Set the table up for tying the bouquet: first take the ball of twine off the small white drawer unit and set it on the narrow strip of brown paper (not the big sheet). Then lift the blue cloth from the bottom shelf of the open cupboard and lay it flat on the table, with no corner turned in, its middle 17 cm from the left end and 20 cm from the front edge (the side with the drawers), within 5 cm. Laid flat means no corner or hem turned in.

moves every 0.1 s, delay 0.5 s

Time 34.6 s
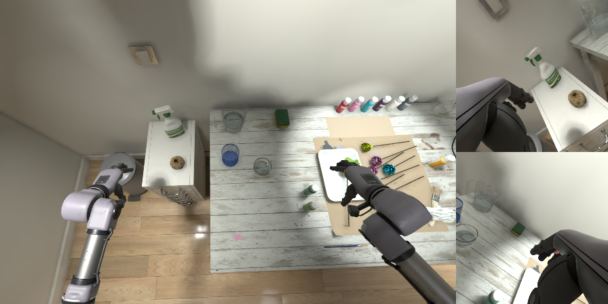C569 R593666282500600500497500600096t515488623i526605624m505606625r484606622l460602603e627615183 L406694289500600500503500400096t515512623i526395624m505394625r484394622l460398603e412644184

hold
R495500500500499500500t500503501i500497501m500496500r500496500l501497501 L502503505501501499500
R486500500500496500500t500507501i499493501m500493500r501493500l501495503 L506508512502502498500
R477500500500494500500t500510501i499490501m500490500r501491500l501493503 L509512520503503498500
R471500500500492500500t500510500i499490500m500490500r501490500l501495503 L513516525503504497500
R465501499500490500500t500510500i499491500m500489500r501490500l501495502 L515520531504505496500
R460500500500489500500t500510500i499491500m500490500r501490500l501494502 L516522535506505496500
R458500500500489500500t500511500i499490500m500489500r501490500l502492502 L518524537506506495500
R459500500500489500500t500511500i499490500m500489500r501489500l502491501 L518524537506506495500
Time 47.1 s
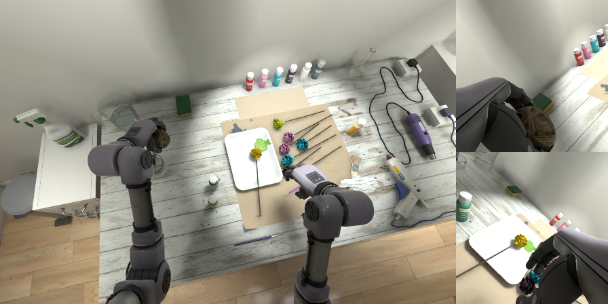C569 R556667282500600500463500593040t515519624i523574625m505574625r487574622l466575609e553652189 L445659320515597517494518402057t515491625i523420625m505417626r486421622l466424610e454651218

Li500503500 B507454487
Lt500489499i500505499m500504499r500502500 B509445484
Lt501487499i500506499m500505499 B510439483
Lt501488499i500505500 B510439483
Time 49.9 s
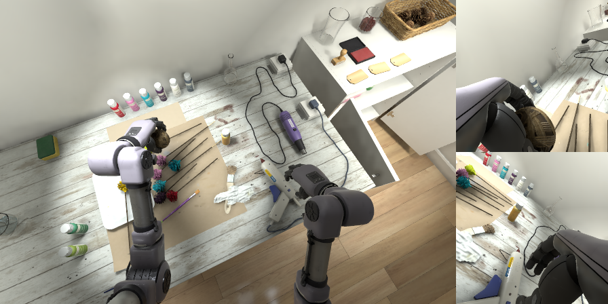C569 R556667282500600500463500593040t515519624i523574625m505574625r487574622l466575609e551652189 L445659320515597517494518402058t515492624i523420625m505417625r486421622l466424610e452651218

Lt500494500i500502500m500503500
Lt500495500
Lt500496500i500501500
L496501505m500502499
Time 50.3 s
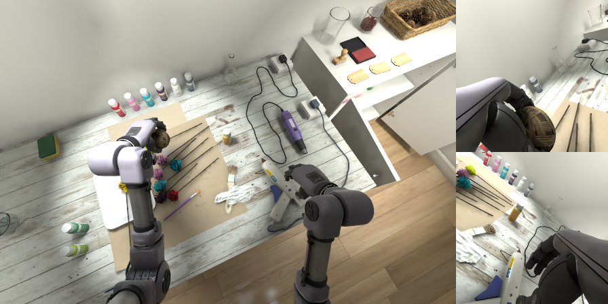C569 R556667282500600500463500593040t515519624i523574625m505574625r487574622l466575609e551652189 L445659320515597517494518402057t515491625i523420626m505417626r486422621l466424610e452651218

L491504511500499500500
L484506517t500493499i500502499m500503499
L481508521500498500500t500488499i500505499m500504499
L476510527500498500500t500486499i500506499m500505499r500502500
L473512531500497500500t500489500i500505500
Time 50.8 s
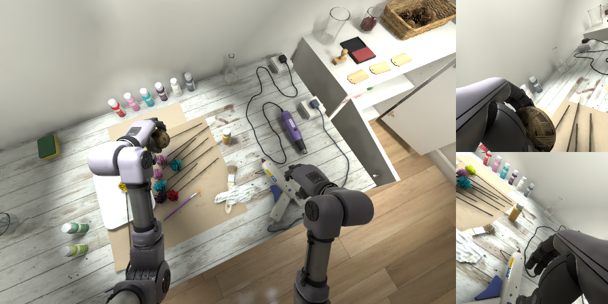C569 R556667282500600500463500593040t515519624i523574625m505574625r487574622l466575609e551652189 L445659321515597517494518402057t515491625i523420626m505418626r486421622l466424610e451651218

L469513535500497501500t500492500i500503500m500504500r500501500
L468515537500497501500t500494500i500502500m500503500
L469519537500496500500t500495500i500501500m500502500
L470524535501496500500t500496500
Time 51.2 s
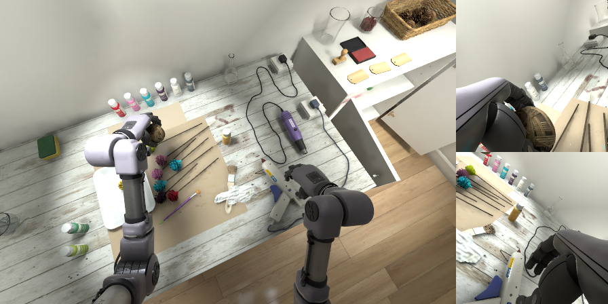C569 R556667282500600500463500593040t515519624i523574625m505574625r487574622l466575609e551652189 L437663330515597517496518402056t515491624i523420625m505418625r486421622l466424610e442650224

L474530531i500501500
L479534527t500495500
L485535521t500493500i500502500
L490534516t501491500i500503500m500503500
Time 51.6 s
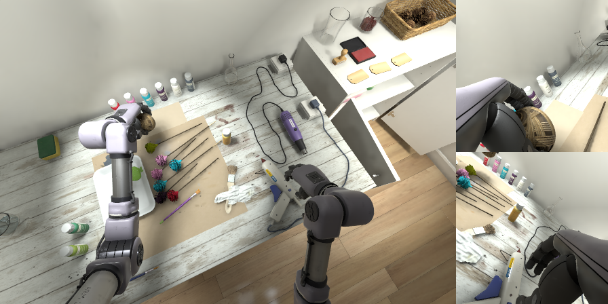C569 R556667282500600500463500593040t515519624i523574625m505574625r487574622l466575609e551652189 L424670345514598516501517401057t515491625i523420625m505418626r486421622l466424610e433644236

L494531511500499501500
L497526507m500504499
L499519505
L500513503t500493499
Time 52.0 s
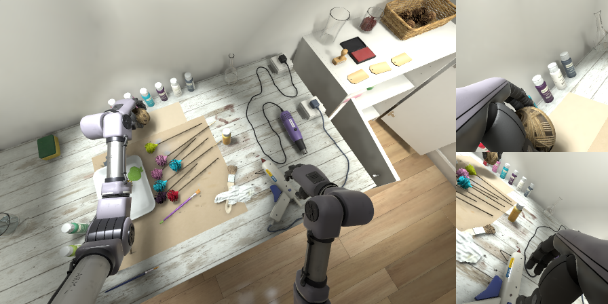C569 R556667282500600500463500593040t515519624i523574625m505574625r487574622l466575609e551652189 L415683356514597517503517402057t515491625i523420625m505417626r486421622l466424610e429638246

L500507502
hold
Lt500494500i500502500m500503500
Lt500496500i500501500m500502500
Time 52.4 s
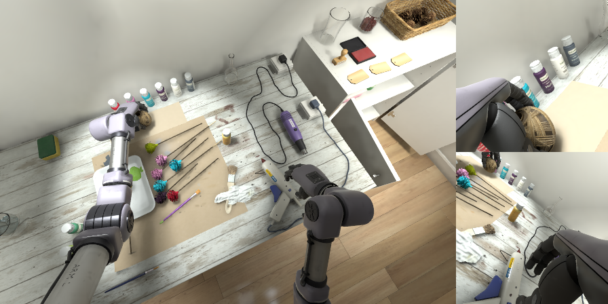C569 R556667282500600500463500593040t515519624i523574625m505574625r487574622l466575609e551652189 L413694360514598517503517401057t515491625i523420625m505417626r486421622l466424610e430634253

Lt500497500
L500501500
L499504500i500501500
L500505500t500495500
L500505500t500494500i500502500
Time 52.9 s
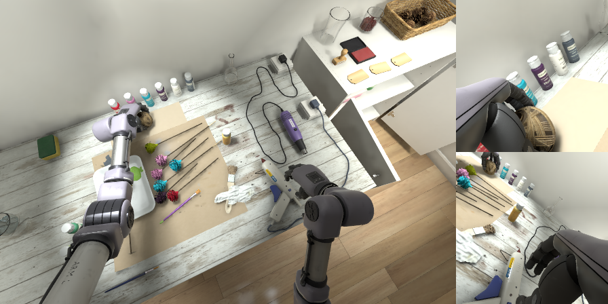C569 R556667282500600500463500593040t515519624i523574625m505574625r487574622l466575609e551652189 L413696360513598517503517402057t515491624i523420625m505417626r486421622l466424610e430633254

L500505500t500493500
L500500500m500503499
hold
L500498500
hold
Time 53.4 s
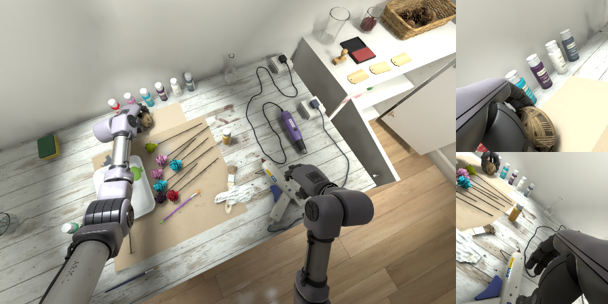C569 R556667282500600500463500593040t515519624i523574625m505574625r487574622l466575609e551652189 L413698360513598517503517402058t515492624i523420626m505417626r486421622l466424610e430632255

hold
hold
hold
Lt500497500i500501500m500501500
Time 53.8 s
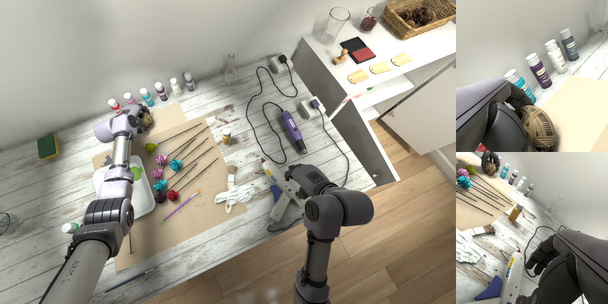C569 R556667282500600500463500593040t515519624i523574625m505574625r487574622l466575609e551652189 L413698360513598517503517402057t515491624i523420626m505418625r486421622l466424610e430632255

Lt500501500i500499500m500499500r500499500
Ll500499500
Li500499500m500499500r500499500
Lt500501500i500499500m500499500r500499500l500498500
Lt500501500i500498500m500498500r500498500l499498500
Lt500505500i501494500m500495500r499494500l499494500
Lt500508500i501490500m500492500r499488500l498492500
Lt500509500i501488500m500490500r499487500l498489499
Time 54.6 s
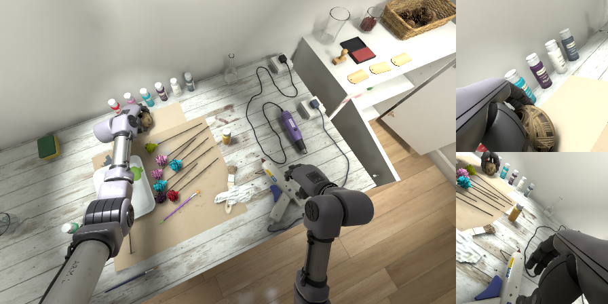C569 R556667282500600500463500593040t515519624i523574625m505574625r487574622l466575609e551652189 L413698360513598517503517402060t515493624i524419626m505416625r486420622l466423610e430632255

Lt500507500i501491500m500492500r499489500l498491498
Lt500503500l498493498
Lr500498500l499495498
Lt500499500
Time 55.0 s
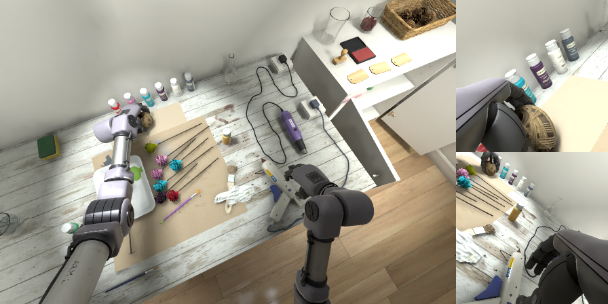C569 R556667282500600500463500593040t515519624i523574625m505574625r487574622l466575609e551652189 L413698360513598517503517402071t515498624i524412626m505411625r486413622l464417610e430632255

hold
hold
L499494499
L498486497
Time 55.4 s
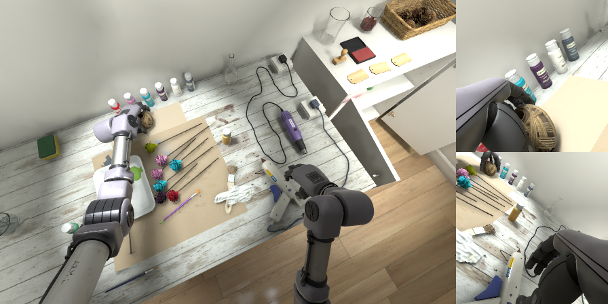C569 R556667282500600500463500593040t515519624i523574625m505574625r487574622l466575609e551652189 L413698360513598517503517402086t515504624i525403626m505403625r485403622l462407608e430632255

L496478496
L496472495
L495464494
L495457490
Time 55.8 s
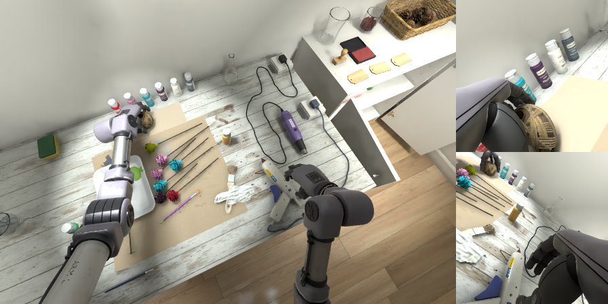C569 R556667282500600500463500593040t515519624i523574625m505574625r487574622l466575609e551652189 L413697360513598517503517402085t515503624i525403626m505403625r485403622l462404606e430633254

L498455483
L503456473500501500500
L511467463498504501500
L517479455496507502500
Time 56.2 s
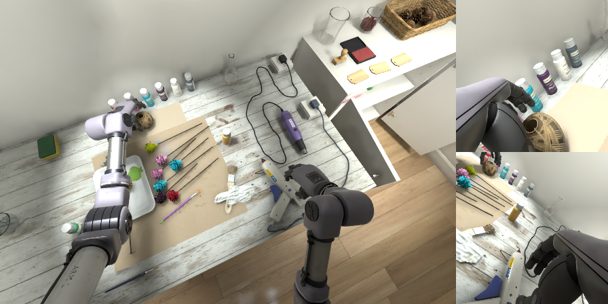C569 R556667282500600500463500593040t515519624i523574625m505574625r487574622l466575609e551652189 L411685358513598518503517402085t515503624i525403626m505403625r485403622l462404606e428636249

L522491452496508503500
L524498449496508503500
L526502448496507503500
L525502450496507502500
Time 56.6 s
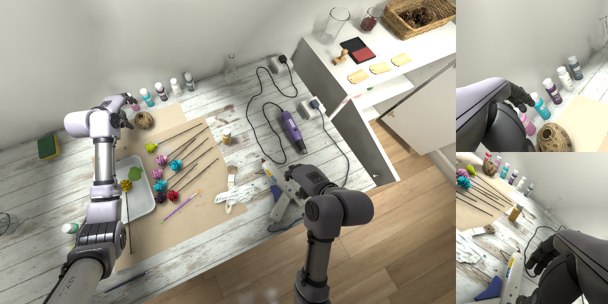C569 R556667282500600500463500593040t515519624i523574625m505574625r487574622l466575609e551652189 L412668347512598517501517401085t515504624i525403626m505403625r485403622l462404606e424641238

L526502450496507502500
L525503450496507503500
L525503449497507503500
L525503449497507502500
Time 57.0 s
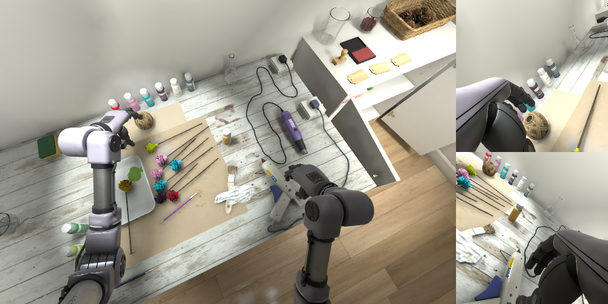C569 R556667282500600500463500593040t515519624i523574625m505574625r487574622l466575609e551652189 L421665327508599511490512401085t515504624i525403626m505403625r485403622l462404606e425648222

L525502451496507502500
L523502455496506502500
L520502463497505502500
L516502468497505502500
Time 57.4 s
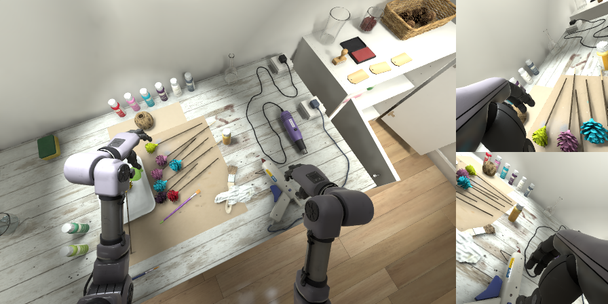C569 R556667282500600500463500593040t515519624i523574625m505574625r487574622l466575609e551652189 L431666305505600507481507402085t515504624i525403626m505403625r485403622l462404606e432652205

L513502475
L509501482498503501500
L505500490
L502500497
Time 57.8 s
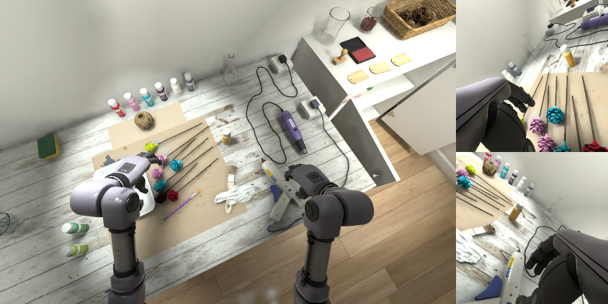C569 R556667282500600500463500593040t515519624i523574625m505574625r487574622l466575609e551652189 L440666286502600503473503404085t515504624i525403626m505403625r485403622l462404606e445653191

hold
hold
hold
B504494495
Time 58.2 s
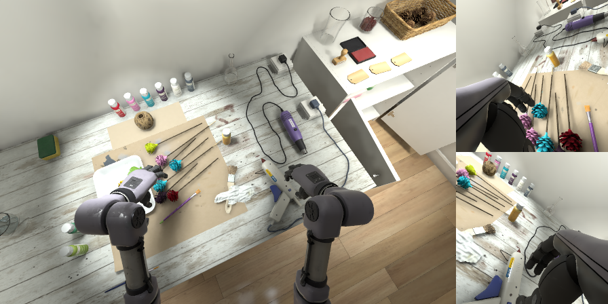C569 R556667282500600500463500593040t515519624i523574625m505574625r487574622l466575609e551652189 L444667278500600500469500405085t515504624i525403626m505403625r485403622l462404606e454652186

B510484487
B517472477
B523462468
B528453460
B531448456
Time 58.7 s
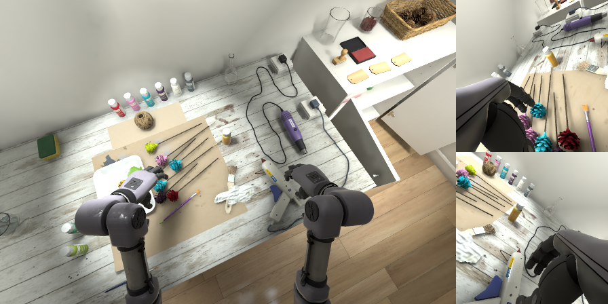C569 R556667282500600500463500593040t515519624i523574625m505574625r487574622l466575609e551652190 L444667278500600500469500405085t515504624i525403626m505403625r485403622l462404606e455652186

B532445454
B533444453
B532445454
B529450458
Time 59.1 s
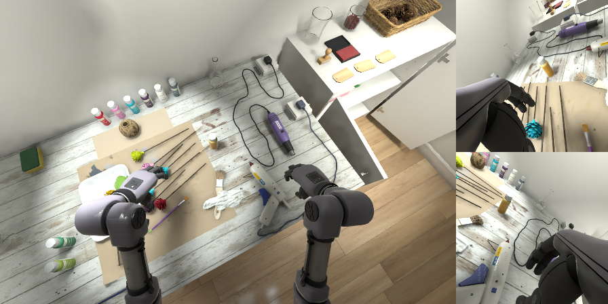C570 R556667282500600500463500593040t515519624i523574625m505574625r487574622l466575609e554652190 L444667278500600500469500405085t515504624i525403626m505403625r485403622l462404606e457652189

B524459465
B519468472
B513479481
B507489491
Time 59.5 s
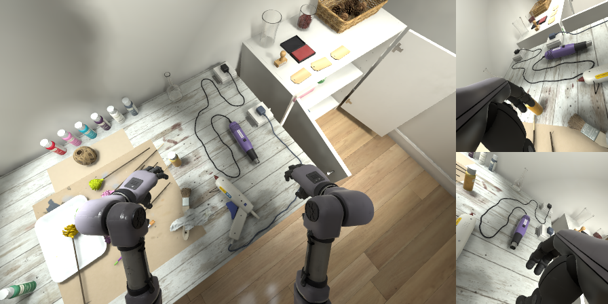C569 R556667282500600500463500593040t515519624i523574625m505574625r487574622l466575609e554652190 L445667278500600500469500405085t515504624i525403626m505403625r485403622l462404606e457652189

B506495495
B512491489
B522482479
B532473470
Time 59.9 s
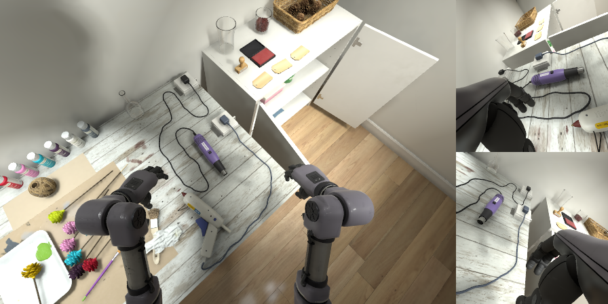C569 R556667282500600500463500593040t515519624i523574625m505574625r487574622l466575609e552652189 L445667278500600500469500405085t515504624i525403626m505403625r485403622l462404606e455652187

B540466462
B546460456
B549458454
B550457453
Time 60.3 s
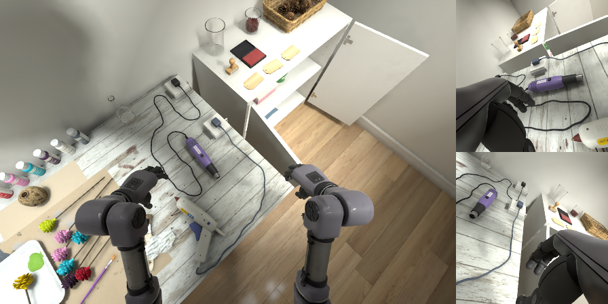C570 R555667281500600500463500593040t515519624i523574625m505574625r487574622l466575609e552651191 L444667278500600500469500405085t515504624i525403626m505403625r485403622l462404606e456652188

B547459454
B544461457
B538468464
B531474471
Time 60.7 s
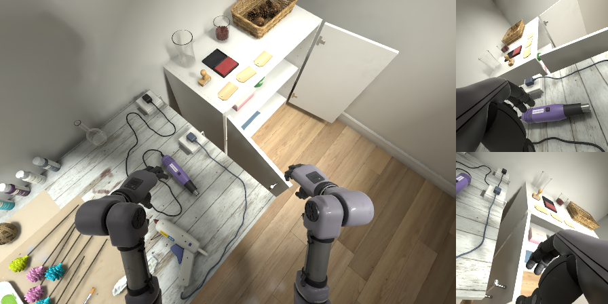C569 R556667282500600500463500593040t515519624i523574625m505574625r487574622l466575609e553652191 L444667278500600500469500405085t515504624i525403626m505403625r485403622l462404606e457652190

B522482479
B511490489
B506496494
B512496490
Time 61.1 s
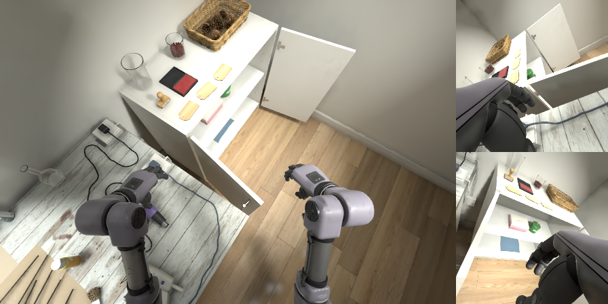C569 R556667282500600500463500593040t515519624i523574625m505574625r487574622l466575609e552652190 L445667278500600500469500405085t515504624i525403626m505403625r485403622l462404606e456652188

B524491481
B537485471
B548480463
B556477457
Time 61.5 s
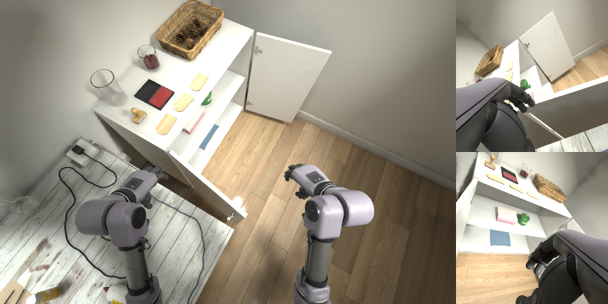C569 R556667282500600500463500593040t515519624i523574625m505574625r487574622l466575609e551652189 L445667278500600500469500405085t515504624i525403626m505403625r485403622l462404606e455652186

B560475454
B560474452
B558475454
B554477457
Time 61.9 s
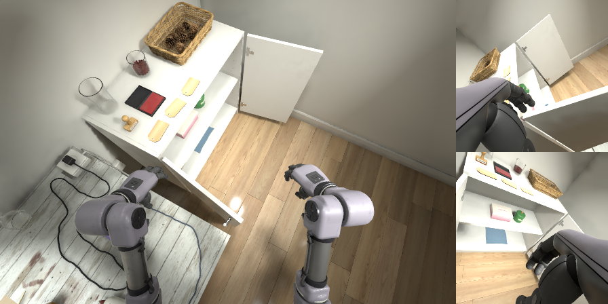C570 R556667282500600500463500593040t515519624i523574625m505574625r487574622l466575609e552651191 L444667278500600500469500405085t515504624i525403626m505403625r485403622l462404606e455652190

B547481463
B537485470
B526490479
B514494489
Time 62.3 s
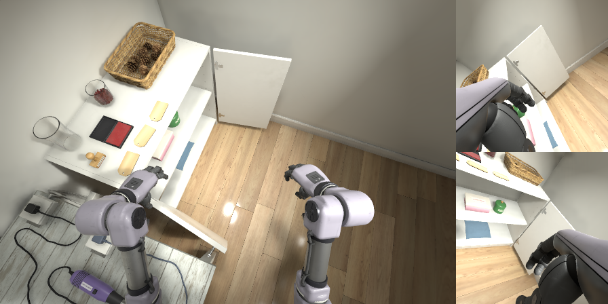C569 R556667282500600500463500593040t515519624i523574625m505574625r487574622l466575609e552652191 L445667278500600500469500405085t515504624i525403626m505403625r485403622l462404606e456652190

B507498494
B512500491
B525499481
B540497472
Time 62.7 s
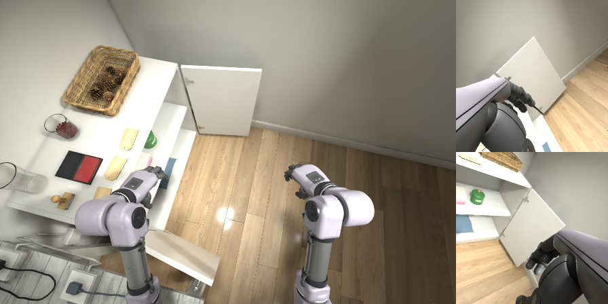C569 R556667282500600500463500593040t515519624i523574625m505574625r487574622l466575609e551652190 L445667278500600500469500405085t515504624i525403626m505403625r485403622l462404606e455652187

B552496463
B560495458
B563495455
B564495454
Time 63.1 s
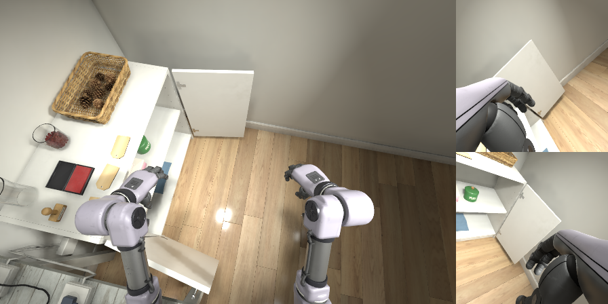C570 R556667281500600500463500593040t515519624i523574625m505574625r487574622l466575609e551651191 L444667278500600500469500405085t515504624i525403626m505403625r485403622l462404606e454651188

B564495453
B560495457
B552496463
B542497470
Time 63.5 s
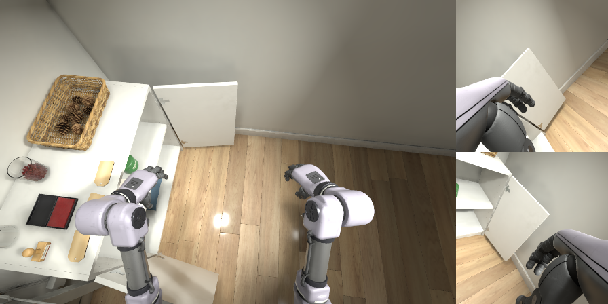C569 R556667282500600500463500593040t515519624i523574625m505574625r487574622l466575609e551652192 L444667278500600500469500405085t515504624i525403626m505403625r485403622l462404606e455652190

B520498478
B503498488
hold
hold
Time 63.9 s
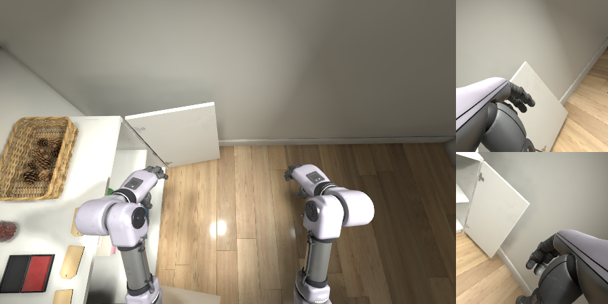C569 R556667282500600500463500593040t515519624i523574625m505574625r487574622l466575609e551652191 L445667278500600500469500405085t515504624i525403626m505403625r485403622l462404606e455652189

hold
hold
hold
hold
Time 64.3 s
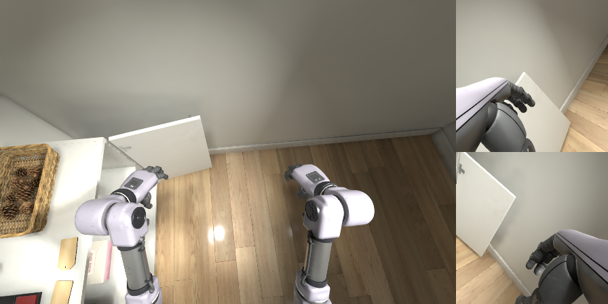C570 R556667282500600500463500593040t515519624i523574625m505574625r487574622l466575609e551651189 L445667278500600499469499405085t515504624i525403626m505403625r485403622l462404606e455652186

hold
R500501500 L500501500
R500504500e500504500 L500504500e500504500
R500508500e500509500 L500508500e500509500
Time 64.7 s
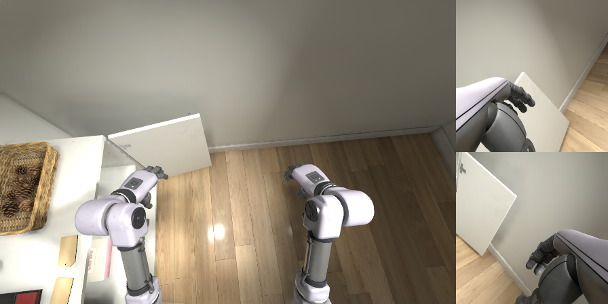C569 R556667282500600500463500593040t515519624i523574625m505574625r487574622l466575609e551652189 L445667278500600500469500405085t515504624i525403626m505403625r485403622l462404606e454652186

R500513500e500514500 L500513500e500514500
R500516500e500517500 L500516500e500517500
R500521500e500520499 L500521500e500520499
R500525500e501521498 L500525500e500521498
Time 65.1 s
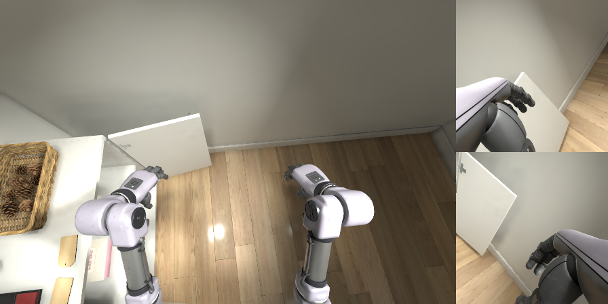C569 R556667282500600500463500593040t515519624i523574625m505574625r487574622l466575609e551652189 L445667278500600500469500405085t515504624i525403626m505403625r485403622l462404606e454652186

R500527500e501521497 L500527500e500521497
R500524500e500521499 L500524500e500521498
R500520500e500521500 L500520500e500521500
R500520500e500521500 L500520500e500521500
